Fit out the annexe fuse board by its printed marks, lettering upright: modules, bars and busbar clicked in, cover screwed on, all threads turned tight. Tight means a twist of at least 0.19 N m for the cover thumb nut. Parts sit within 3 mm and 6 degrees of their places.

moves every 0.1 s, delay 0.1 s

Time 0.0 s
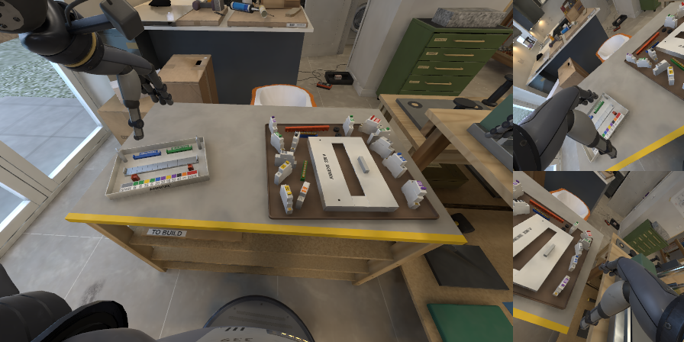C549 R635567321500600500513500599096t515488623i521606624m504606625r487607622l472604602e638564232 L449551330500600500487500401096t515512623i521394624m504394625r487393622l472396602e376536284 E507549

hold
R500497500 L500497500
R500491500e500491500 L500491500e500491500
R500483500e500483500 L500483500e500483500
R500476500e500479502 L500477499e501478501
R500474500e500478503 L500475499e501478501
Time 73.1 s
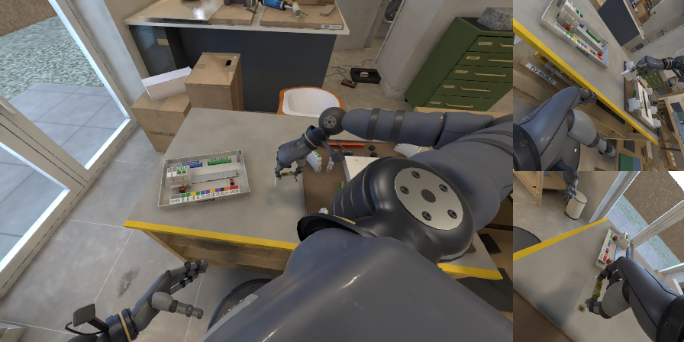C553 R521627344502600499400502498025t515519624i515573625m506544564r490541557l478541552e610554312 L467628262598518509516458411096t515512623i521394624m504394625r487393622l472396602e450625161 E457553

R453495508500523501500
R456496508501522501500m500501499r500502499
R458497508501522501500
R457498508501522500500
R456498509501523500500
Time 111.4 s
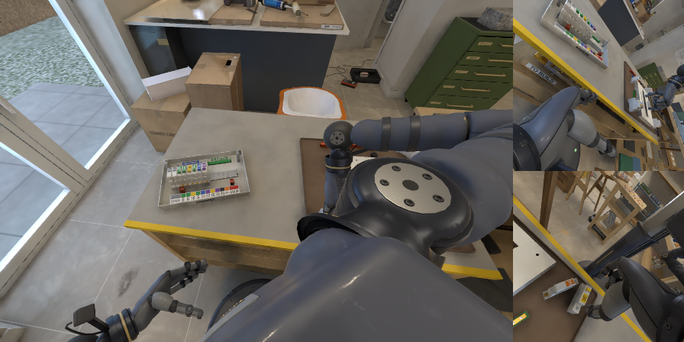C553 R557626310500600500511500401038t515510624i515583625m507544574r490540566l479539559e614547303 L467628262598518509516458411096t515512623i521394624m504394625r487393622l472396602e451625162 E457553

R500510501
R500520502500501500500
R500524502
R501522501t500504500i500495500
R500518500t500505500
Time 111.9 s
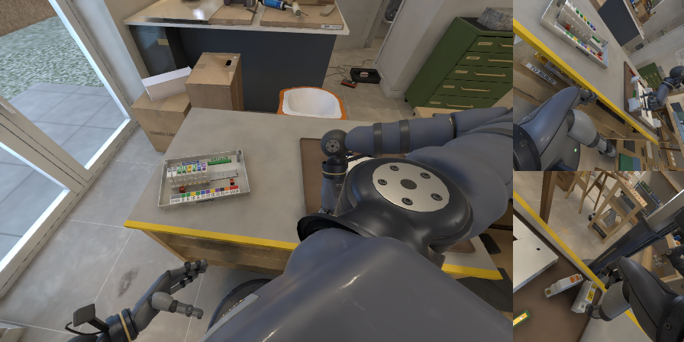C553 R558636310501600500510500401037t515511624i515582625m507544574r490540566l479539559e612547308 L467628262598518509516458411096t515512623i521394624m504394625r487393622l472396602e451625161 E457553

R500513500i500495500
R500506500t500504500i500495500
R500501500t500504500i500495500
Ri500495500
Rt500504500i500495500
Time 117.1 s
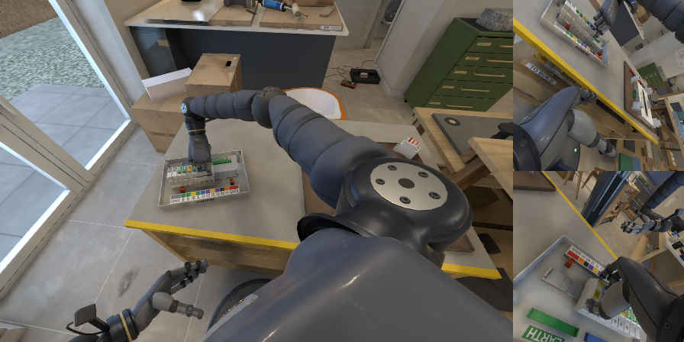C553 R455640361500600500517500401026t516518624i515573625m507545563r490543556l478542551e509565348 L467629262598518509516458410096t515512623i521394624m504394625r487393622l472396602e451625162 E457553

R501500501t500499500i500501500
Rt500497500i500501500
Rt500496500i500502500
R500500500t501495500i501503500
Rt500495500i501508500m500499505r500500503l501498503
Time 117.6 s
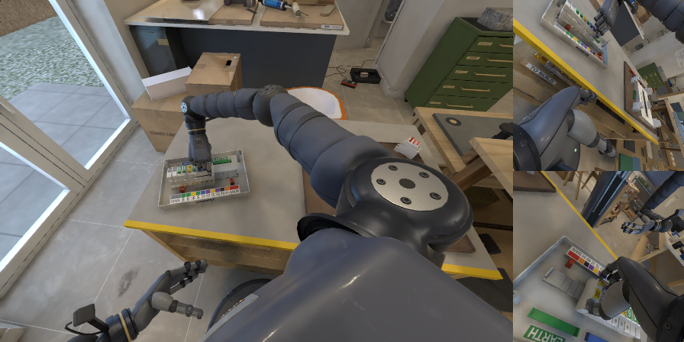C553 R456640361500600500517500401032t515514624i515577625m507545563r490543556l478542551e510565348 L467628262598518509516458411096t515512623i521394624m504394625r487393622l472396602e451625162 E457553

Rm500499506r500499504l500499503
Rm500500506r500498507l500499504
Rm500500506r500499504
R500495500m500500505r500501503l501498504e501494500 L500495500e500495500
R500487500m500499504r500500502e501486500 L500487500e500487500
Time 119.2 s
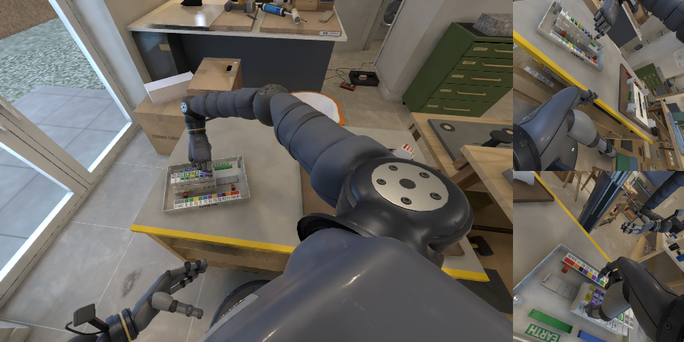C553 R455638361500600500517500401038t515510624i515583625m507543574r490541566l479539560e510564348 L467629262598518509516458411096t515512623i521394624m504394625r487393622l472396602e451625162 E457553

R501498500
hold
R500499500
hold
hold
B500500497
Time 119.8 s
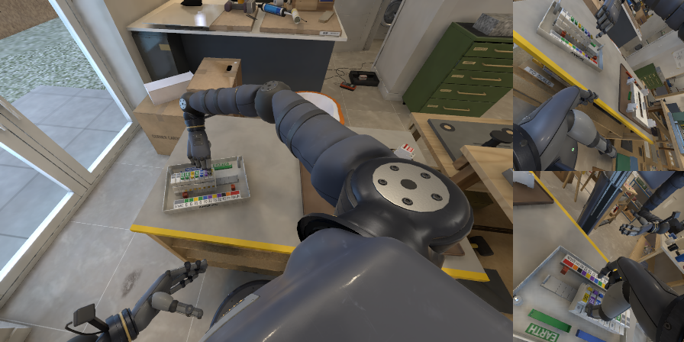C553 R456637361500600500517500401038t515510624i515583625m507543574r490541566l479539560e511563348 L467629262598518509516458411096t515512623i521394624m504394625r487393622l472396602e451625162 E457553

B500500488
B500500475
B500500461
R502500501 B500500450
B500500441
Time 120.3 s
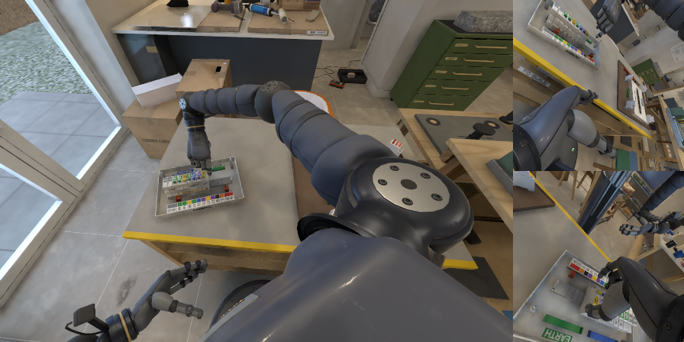C553 R456637361500600500517500401038t515510624i515583625m507543574r490541566l479539560e511563349 L467629262598518509516458410096t515512623i521394624m504394625r487393622l472396602e451625162 E457553

R501500500 L501500500 B500500434
R501500500 B500500429
B500500426
B500500426
B500500428
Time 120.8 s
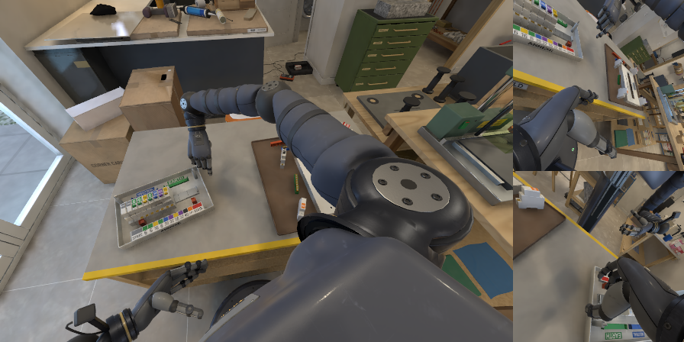C553 R456637361500600500517500401038t515510624i515583625m507543574r490541566l479539560e515563348 L467629262598518509516458411096t515512623i521394624m504394625r487393622l472396602e449625163 E457553

B500500432
L500500500 B500500438
B500500447
R499500499 B500500458
B500500470
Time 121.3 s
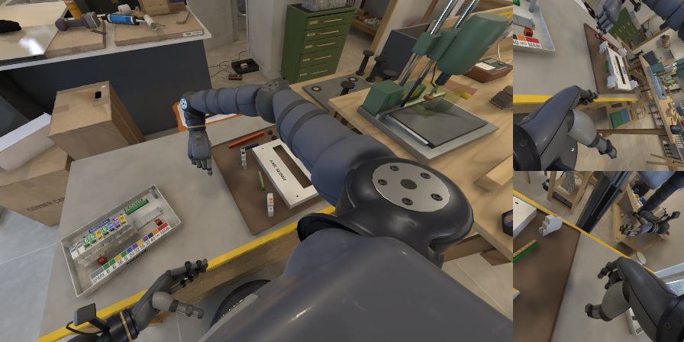C553 R456637361500600500517500401038t515510624i515583625m507543574r490541566l479539560e511563348 L467629262598518509516458411096t515512623i521394624m504394625r487393622l472396602e451625162 E457553

B500500483
R498500499 L499500499
hold
hold
hold
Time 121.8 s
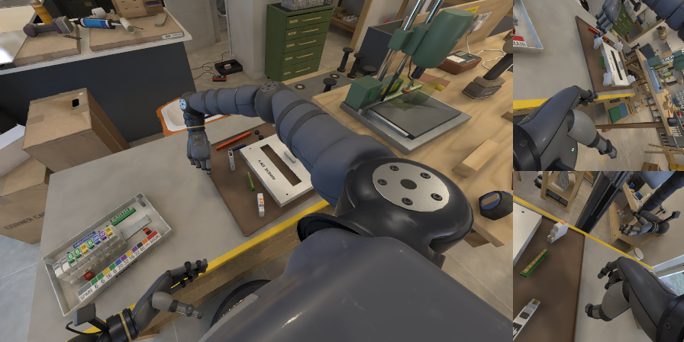C553 R455637361500600500517500401038t515510624i515583625m507543574r490541566l479539560e511564348 L467629262598518509516458411096t515512623i521394624m504394625r487393622l472396602e451625162 E457553

hold
R507488497500504500500
R515476493500509500500
R528472489500516500500
R542475484500524500500e574481512
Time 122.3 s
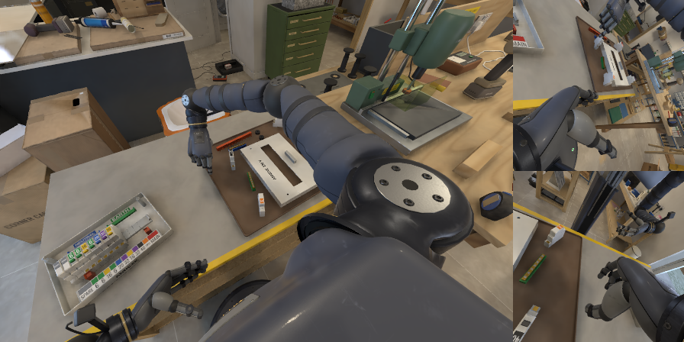C553 R460630359500600500508500400038t515510624i515583625m507543574r490541566l479539560e525559353 L467629262598518509516458411096t515512623i521394624m504394625r487393622l472396602e451625162 E457553

R552476481500531501500e588480504
R557476480500534501500
R560478483499537500500
R561482485499538500500
R560485490499539501500
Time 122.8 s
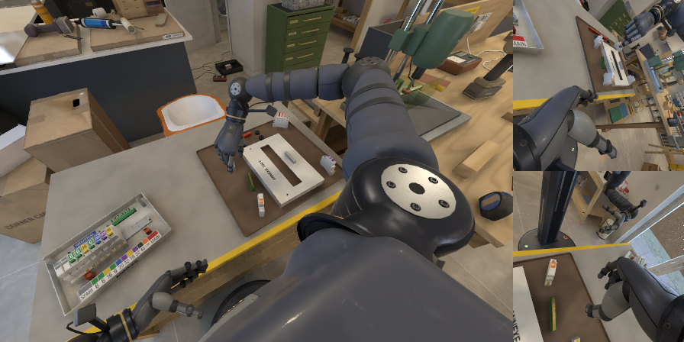C553 R489618349500600501448500415038t515510624i515583625m507543574r490541566l479539560e575551345 L467629262598518509516458411096t515512623i521394624m504394625r487393622l472396602e451625162 E457553

R560488494499539500500
R560492498499539500500
R559496502500539500500e556503432
R558500507500539499500e545504432
R556504512499539500500e534500437
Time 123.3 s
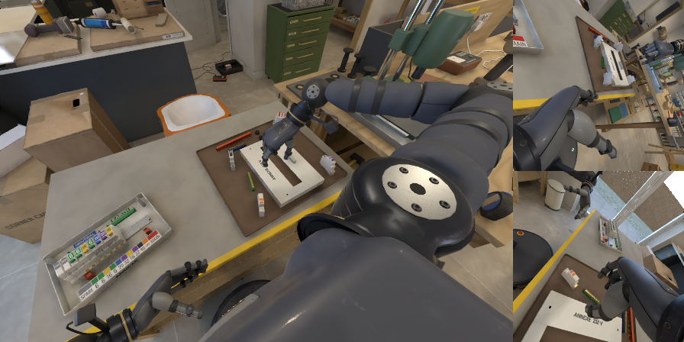C553 R519613348499600501406500465038t515510624i515583625m507543574r490541566l479539560e606550318 L467629262598518509516458410096t515512623i521394624m504394625r487393622l472396602e450625162 E457553

R555508516499539500500e523497444
R555512520500539499500e516495453
R554515525500538499500e511494463
R553518528500538500500e506494475
R551522532500538500500e502494489
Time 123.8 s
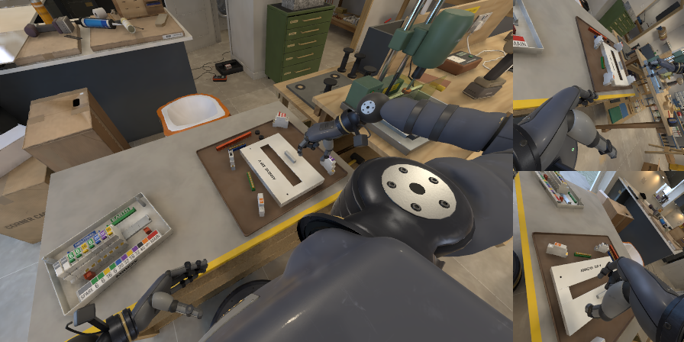C553 R550618357500600500408500539038t515510624i515583625m507543574r490541566l479539560e618549289 L467629262598518509516458410096t515512623i521394624m504394625r487393622l472396602e451625162 E457553

R548525534501536499500
R541525533501531499500
R534524530500527499500
R525523524500520499500
R516520517501513499500e496504516
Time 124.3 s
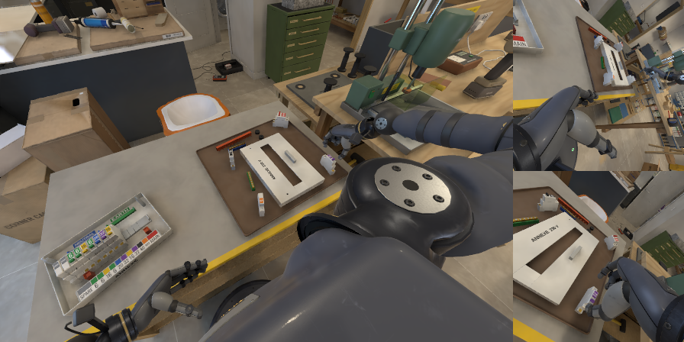C553 R575631374499600500449500586038t515510624i515583625m507543574r490541566l479539560e618545291 L467628262598518509516458411096t515512623i521394624m504394625r487393622l472396602e450625162 E457553

R507512509501506499500
R501503503500502500500
R500500500
hold
hold
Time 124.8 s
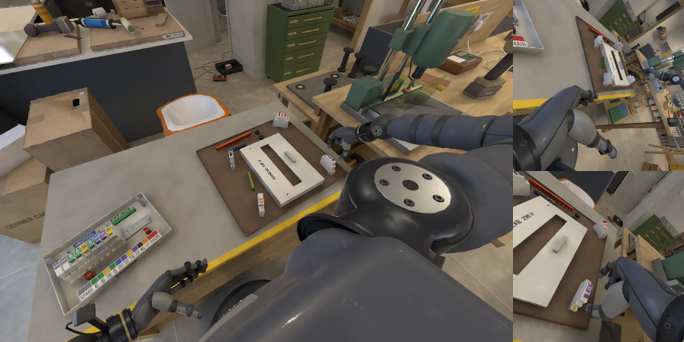C553 R579636379500600500460500592038t515510624i515583625m507543574r490541566l479539560e617546295 L467629262598518509516458411096t515512623i521394624m504394625r487393622l472396602e451625162 E457553

R499509501
R498519501
R498523501501499499500
R499521501t500505500i500496500
R500516501500500500500i500495500
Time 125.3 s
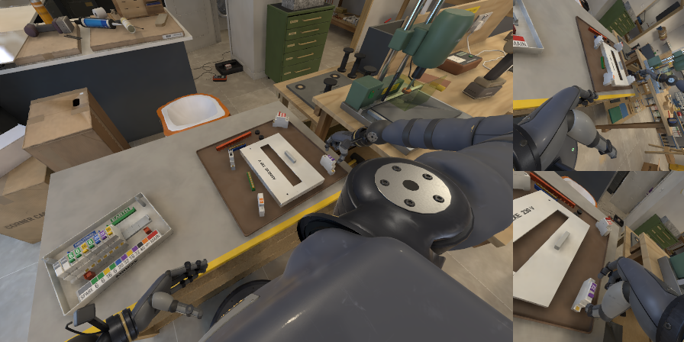C553 R579644379501600500459500591038t515511624i515583625m507543574r490541566l479539560e615548300 L467628262598518509516458411096t515512623i521394624m504394625r487393622l472396602e451625161 E457553

R500512500t500505500i500495500
R501507499t500504500i500495500
Ri500495500
Rt500503500i500495500
Rt500503500i500499500
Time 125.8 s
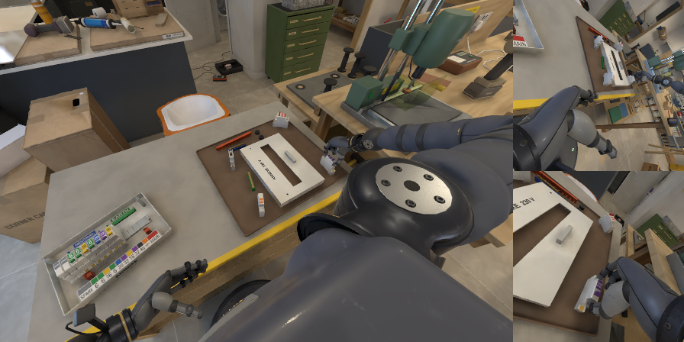C553 R579649379500600500460500592027t515517624i515576625m507543574r490541566l479539560e614549303 L467628262598518509516458411096t515512623i521394624m504394625r487393622l472396602e451625162 E457553

Rt500501500i500498500
Rt500507499i500493499m500500498r500500499l500500498
Rt501512498i501487497m500500497r500500497l501500497
Rt501514498i502486497m500500497
R499497500t501515497i502485497m500500497r500500497l501501497
R499486500t501515498m500500497r500500497e503498491
R500473500m500500497l500500498e506495483
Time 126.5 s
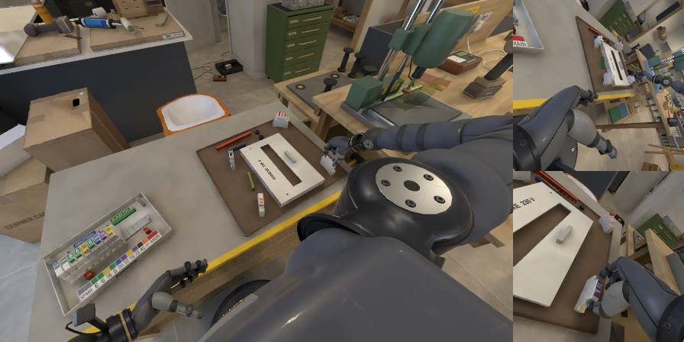C553 R579648379500600500460500592025t515519624i516573625m507543570r490540562l479539556e615548301 L467629262598518509516458411096t515512623i521394624m504394625r487393622l472396602e451625161 E457553

R501460500m500500497r500500497l500500498
R500455500
R500459499m500500497r500501497l500501498
R499467500
R500482500e502498491
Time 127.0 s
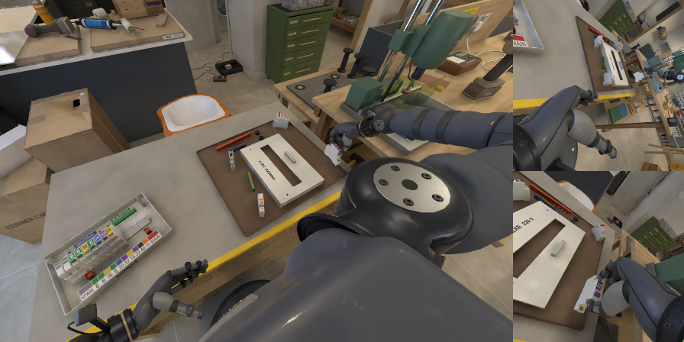C553 R579628379500600500460500592025t515519624i516573625m507543565r491541558l479540553e618544291 L467629262598518509516458411096t515512623i521394624m504394625r487393622l472396602e451625162 E457553

R500494500m500501498r499501498l500501499e501502496
hold
hold
hold
hold
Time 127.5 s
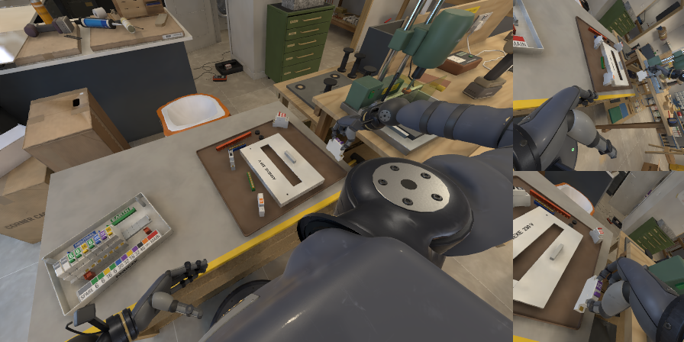C553 R579624379500600500460500592025t515519624i516573625m507544563r490542556l478541552e618544290 L467629262598518509516458411096t515512623i521394624m504394625r487393622l472396602e451625162 E457553

B500500503
B500500515
B500500531
R498499501 B500500546
R497499501 B500500557
L499500499 B500500565
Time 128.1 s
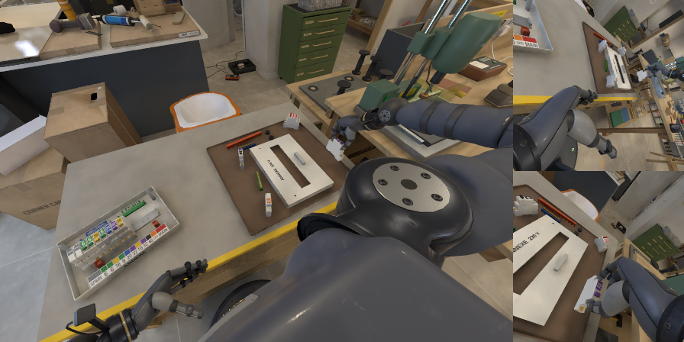C553 R578624379500600500460500592025t515519624i516573625m507544563r490542556l478541552e616544293 L467629262598518509516458411096t515512623i521394624m504394625r487393622l472396602e452625160 E457553

L499500499 B500500569
B500500568
B500500563
B500500554
B500500542
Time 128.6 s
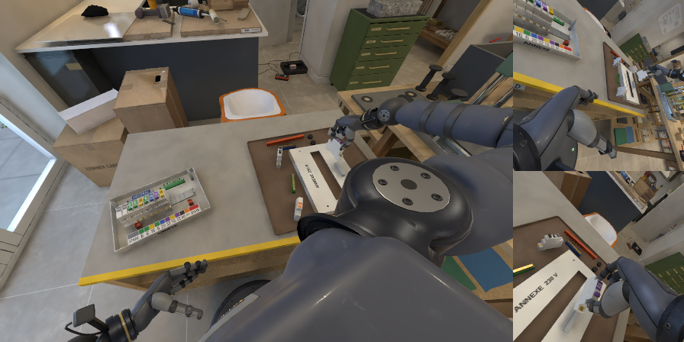C553 R578624379500600500460500592025t515519624i516573625m507544563r490542556l478541552e617544293 L467629262598518509516458411096t515512623i521394624m504394625r487393622l472396602e452625160 E457553

B500500527
R501500499 L501500500 B500500512
R502500499
hold
hold
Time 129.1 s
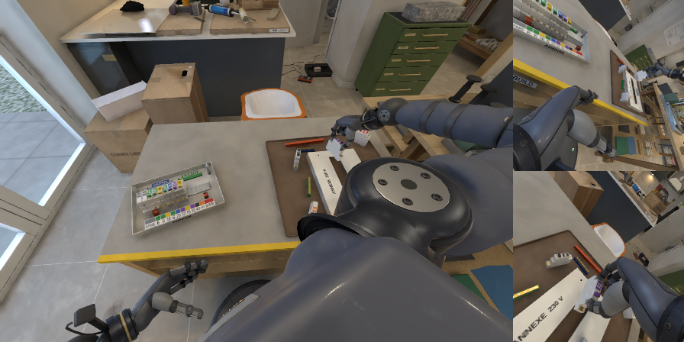C553 R579624379500600500460500592025t515519624i516573625m507544563r490542556l478541552e618544290 L467629262598518509516458411096t515512623i521394624m504394625r487393622l472396602e451625161 E457553

hold
hold
R493487498
R484476496
R468476493
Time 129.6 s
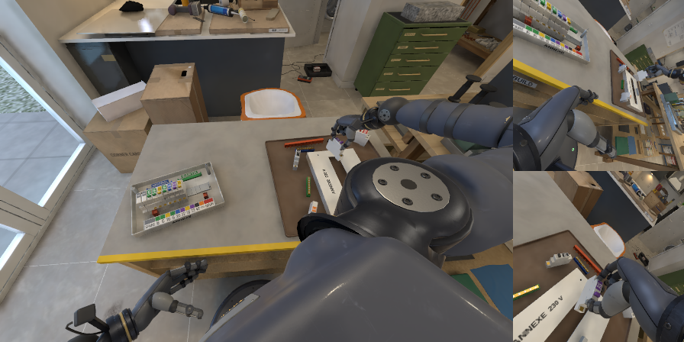C553 R576621379500600500460500592025t515519624i516573625m507544563r490542556l478541552e618542289 L467629262598518509516458411096t515512623i521394624m504394625r487393622l472396602e450625161 E457553

R452482490e497499510
R441486489e496506517
R438487488e494510523
R436487487500501500500
R436489486
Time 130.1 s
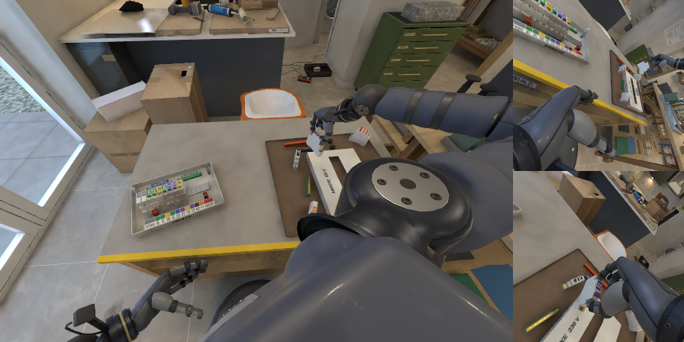C553 R548611373501600500460500592025t515519624i516573625m507544563r490542556l478541552e615544300 L467628262598518509516458411096t515512623i521394624m504394625r487393622l472396602e450625161 E457553

R436489487
R435490487500500501500
R435491487
R436492487
R436493487500501500500e448508554
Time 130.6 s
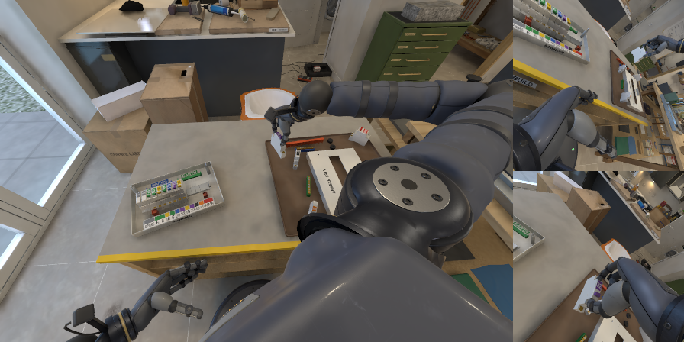C553 R516606367500600500460500592025t515519624i516573625m507544563r490542556l478541552e603548322 L467628262598518509516458411096t515512623i521394624m504394625r487393622l472396602e450625161 E457553

R435494487e440505551
R435496487e435503544
R435496487
R435497486
R435497486
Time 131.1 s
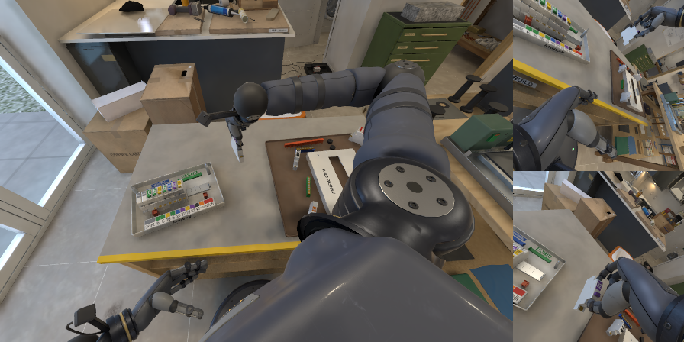C553 R480604360501600500461500592025t515519624i516573625m507544563r490542556l478541552e570552347 L467629262598518509516458411096t515512623i521394624m504394625r487393622l472396602e451625161 E457553

R435498486e429500514
R436499486
R441501487501501501500
R450504489
R465510493
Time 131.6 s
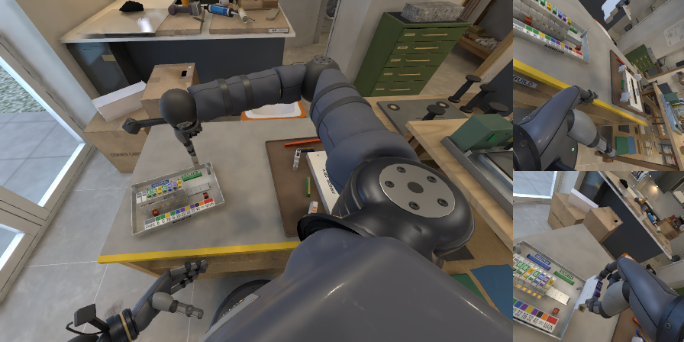C553 R443604352501600500462500592025t515519624i516573625m507544563r490542556l478541552e527554353 L467629262598518509516458411096t515512623i521394624m504394625r487393622l472396602e451625161 E457553

R479515496
R491511498
hold
hold
hold
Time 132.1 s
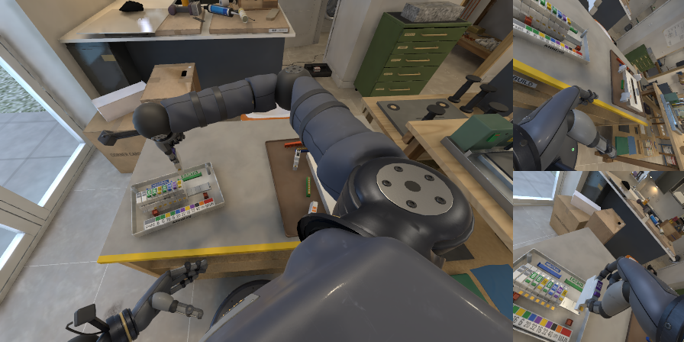C553 R434609351500600501462500592025t515519624i516573625m507544563r490542556l478541552e521557352 L467629262598518509516458411096t515512623i521394624m504394625r487393622l472396602e451625161 E457553

hold
R500500500
R500504500e500500500 L500504500e500504500
R501510499i501486498m500501499r500501499l500501499e500507500 L500510500e500511500
R501516499e500516500 L500516500e500518500
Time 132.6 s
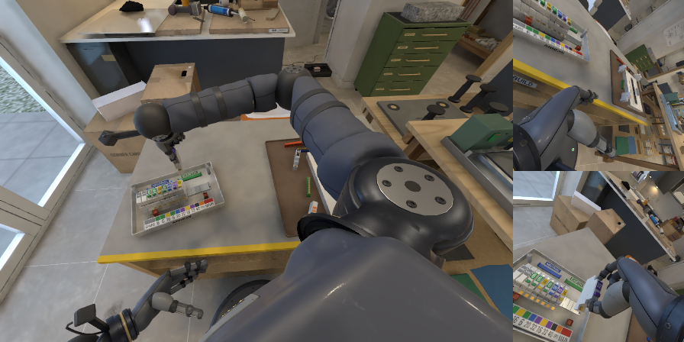C553 R434609351500600501462499592025t515519624i516573625m507544563r490542556l478541551e521557352 L467629262598518509516458411096t515512623i521394624m504394625r487393622l472396602e451626161 E457553

R500521500e500521500 L500522500e500521500
R500526501e500524500 L500526500e501521499
R500525500e500523500 L500525500e501520499
R500520500e500520500 L500520500e500520500
R500519500e500520500 L500520500e500520500
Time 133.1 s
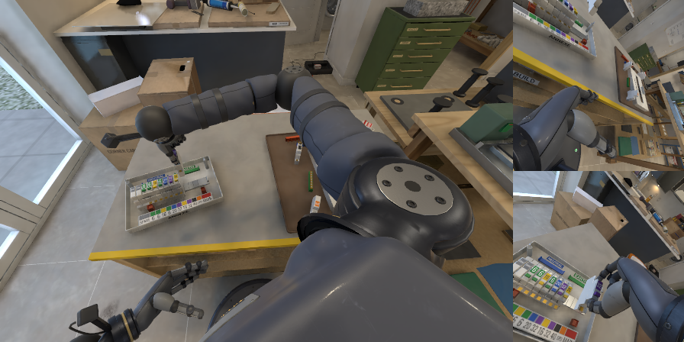C553 R435611351500600500462500592025t515519624i515574626m507545562r490543555l478542551e521557352 L467631262598518509516458411096t515512623i521394624m504394625r487393622l472396602e451625161 E457553

R500519500e500520500 L500520500e500520500
R500519500e500519500 L500519500e500520500
R500519500e500519500 L500519500e500520500
R500519499e500520500 L500520499e500520500
R500518499e500520500 L500519499e500520500
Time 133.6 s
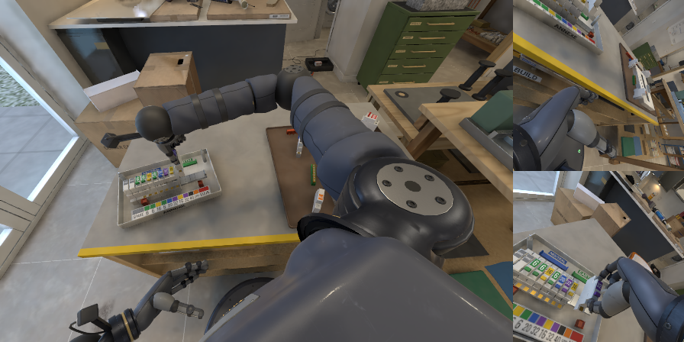C553 R434611351500600501462500592025t515519624i515574626m507545562r490543555l478542551e521558352 L467631262598518509516458411096t515512623i521394624m504394625r487393622l472396602e451626161 E457553

R500518500e500519500 L500518500e499520500
R500515500e500517500 L501515500e499520500
R500508500e500512500 L501509500e499515501
hold
hold
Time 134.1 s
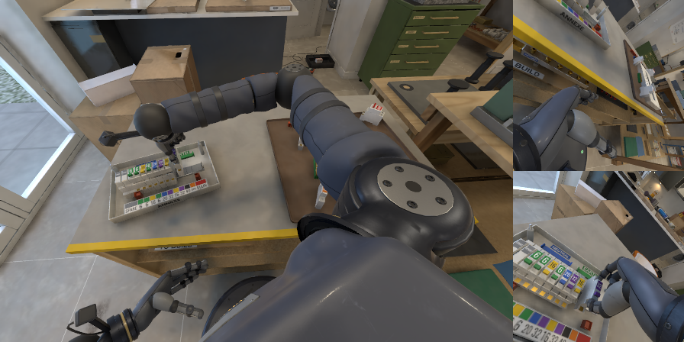C553 R434609350500600500462500592025t515519624i515574626m507545562r490543555l478542551e521556352 L467629262598518509516458411096t515512623i521394624m504394625r487393622l472396602e451625161 E457553

hold
hold
R500501500
R499502499
R496505496499499499500
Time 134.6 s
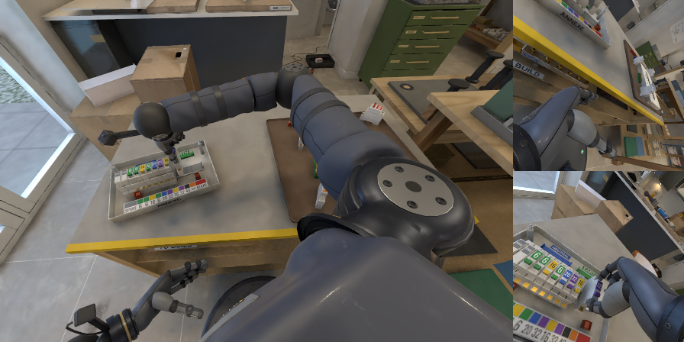C553 R434609351500600501462500592025t515519624i515574626m507545562r490543555l478542551e521556352 L467629262598518509516458411096t515512623i521394624m504394625r487393622l472396602e451625161 E457553

R494508495
R494511497
R496511498
R499509498 L500500500
R500508499
